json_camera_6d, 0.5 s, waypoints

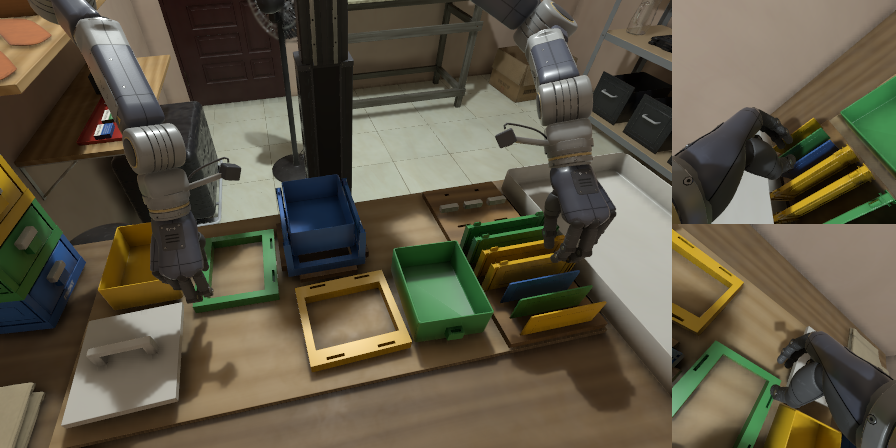R -234 96 650, -2 56 83, 18 82 -55, 34, tips 15 22 125, 24 71 125, 6 71 126, -10 40 66, -21 39 59. L 367 41 616, 4 79 62, -14 -61 78, 16, tips 15 -31 124, 24 -63 125, 6 -62 125, -10 -40 66, -22 -39 59. Base. Camera 627, -2 -71 -70
{"right": {"position": [-0.234, 0.096, 0.650], "rotation": [0.984, -0.140, 0.113, 0.179, 0.818, -0.546], "gripper": 0.034, "thumb": [0.015, 0.022, 0.125], "index": [0.024, 0.071, 0.125], "middle": [0.006, 0.071, 0.126], "ring": [-0.010, 0.040, 0.066], "little": [-0.021, 0.039, 0.059]}, "left": {"position": [0.367, 0.041, 0.616], "rotation": [-0.989, 0.120, -0.082, -0.138, -0.606, 0.783], "gripper": 0.016, "thumb": [0.015, -0.031, 0.124], "index": [0.024, -0.063, 0.125], "middle": [0.006, -0.062, 0.125], "ring": [-0.010, -0.040, 0.066], "little": [-0.022, -0.039, 0.059]}, "base": [0.000, 0.000, 0.000]}

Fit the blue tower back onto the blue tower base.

{"right": {"position": [-0.234, 0.096, 0.650], "rotation": [0.984, -0.140, 0.112, 0.179, 0.818, -0.546], "gripper": 0.034, "thumb": [0.015, 0.022, 0.125], "index": [0.024, 0.072, 0.126], "middle": [0.006, 0.072, 0.126], "ring": [-0.010, 0.040, 0.066], "little": [-0.021, 0.039, 0.059]}, "left": {"position": [0.376, 0.094, 0.662], "rotation": [-0.979, 0.159, -0.126, -0.196, -0.590, 0.783], "gripper": 0.016, "thumb": [0.015, -0.031, 0.124], "index": [0.024, -0.063, 0.126], "middle": [0.006, -0.062, 0.125], "ring": [-0.010, -0.040, 0.066], "little": [-0.021, -0.039, 0.059]}, "base": [0.000, 0.000, 0.000]}
